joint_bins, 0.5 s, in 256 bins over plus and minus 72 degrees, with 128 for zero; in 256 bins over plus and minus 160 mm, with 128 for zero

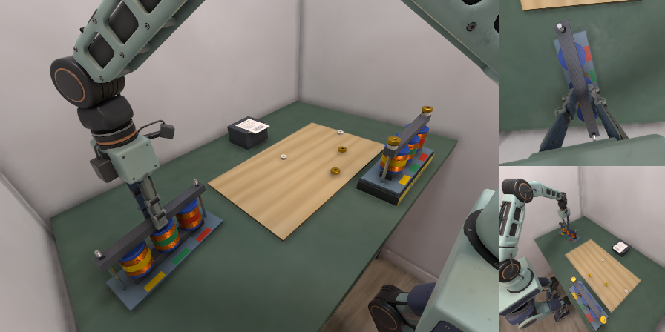R joints -33 46 -3 74 2 60 110, 543 318 926, 0 0 -100, -98 -18 0, 26. Torso joints 349. Base. Camera 130 384 1276, 64 -52 -57, -68 -73 -9

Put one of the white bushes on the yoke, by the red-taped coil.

128 128 128 128 128 128 128 66 128 128 128 128
